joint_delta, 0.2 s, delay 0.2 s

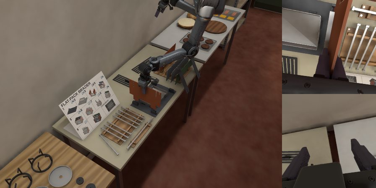R joints -19 -7 25 132 9 -89 -5, 336 -418 344, 34 -20 -92, -50 -87 0, 94. L joints 8 4 29 79 11 -89 -70, 421 474 178, 0 0 -100, 50 87 0, 7. Torso joints 771. Base. Camera 361 1755 1389, 5 -72 -69, -100 -7 0

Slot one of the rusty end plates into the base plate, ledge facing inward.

R500501498499500501502500 L504499504481497517500493 B500500500
